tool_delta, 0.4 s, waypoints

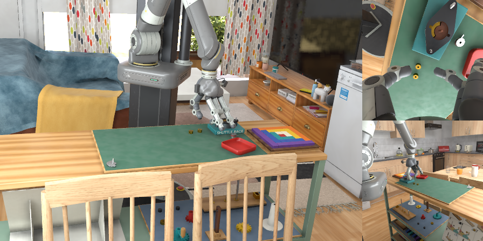R 134 590 1619, 1 100 -1, 62 -2 -79, 52, tips 0 -38 161, 30 123 159, 0 37 165, -30 124 157. Base. Camera 1494, 2 35 94, 100 -6 0

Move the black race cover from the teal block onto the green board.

R583531480502499537502t500498501i500503498m500501500r500500500 B500500500
